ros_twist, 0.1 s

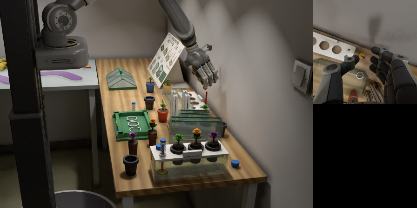R 728 66 183, 43 -2 -90, 27 -95 15, 31, tips 0 -28 176, 30 26 178, 0 26 178, -30 26 178. Base. Camera 132 -1495 734, 20 90 -38, 98 -21 2

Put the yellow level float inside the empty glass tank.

twist: {linear: {x: -0.001, y: -0.002, z: -0.010}, angular: {x: 0.00, y: 0.00, z: 0.00}}
gripper: {position: 0.031}
thumb: {thumb_x: 0.000, thumb_y: 0.000, thumb_z: 0.000}
index: {index_x: 0.000, index_y: 0.000, index_z: 0.000}
middle: {middle_x: 0.000, middle_y: 0.000, middle_z: 0.000}
ring: {ring_x: 0.000, ring_y: 0.000, ring_z: 0.000}
cmd_vel: {linear: {x: 0.000, y: 0.000}, angular: {z: 0.00}}
